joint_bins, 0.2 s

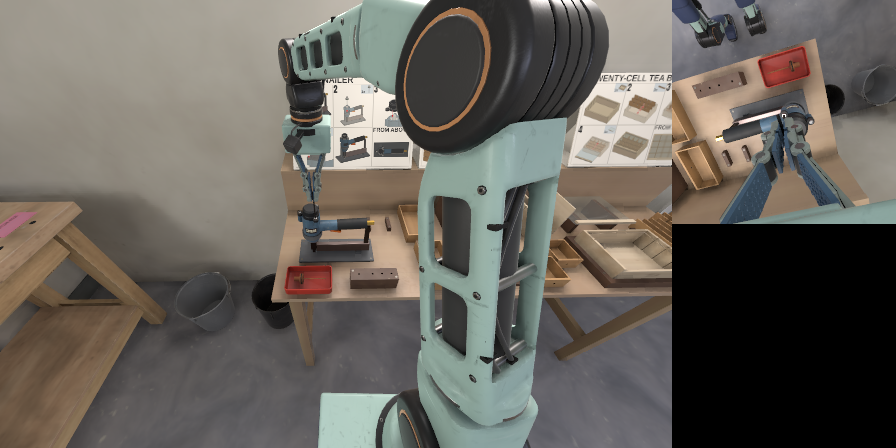R joints -10 21 18 83 -6 77 27, 492 203 1104, -1 0 -100, -2 100 0, 3. Torso joints 331. Base. Camera 2 136 1472, 72 1 -70, 2 -100 0

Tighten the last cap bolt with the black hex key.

128 130 130 126 125 129 114 0 128 128 128 128
